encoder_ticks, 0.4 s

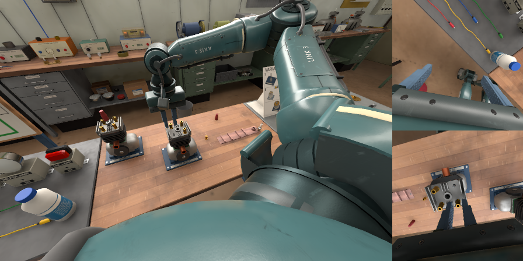R joints 121 48 -119 111 -73 78 74, 423 -212 180, -1 0 -100, 31 95 0, 20. L joints 122 76 -103 106 -77 105 -137, 390 391 259, -1 0 -100, 21 -98 0, 110. Torso joints 262. Base. Head -40 45. Camera 92 -52 496, 54 -46 -71, -64 -77 0
3420,2590,692,3313,1222,2938,2894,20,3432,2907,874,3254,1169,3242,492,110,262,0,0,2048,1592,2560

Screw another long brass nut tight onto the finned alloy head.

3384,2603,734,3315,1199,2958,2325,20,3430,2909,872,3256,1167,3238,492,110,264,0,0,2048,1593,2560
